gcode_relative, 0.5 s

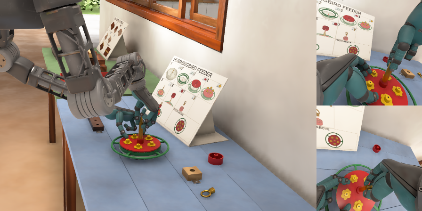R 429 -72 116, -18 20 -96, 67 -69 -27, 9, tips 16 32 125, 24 56 126, 6 55 125, -11 43 56. L 431 -19 56, 2 -78 -63, -99 5 -9, 53, tips 16 -13 124, 24 -80 125, 6 -81 125, -10 -40 66. Base. Camera -281 -1199 640, 54 78 -32, 83 -55 6

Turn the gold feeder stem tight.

T1 G91 G1 X-1.9 Y0.1 Z-0.5 A0.3 B0.0 C-35.9 S0.0
T2 G91 G1 X0.0 Y0.0 Z0.0 A0.0 B0.0 C0.0 S56.6
T2 M100 (thumb) 1.1 -0.7 -0.3
T2 M100 (middle) 0.0 1.4 -0.1
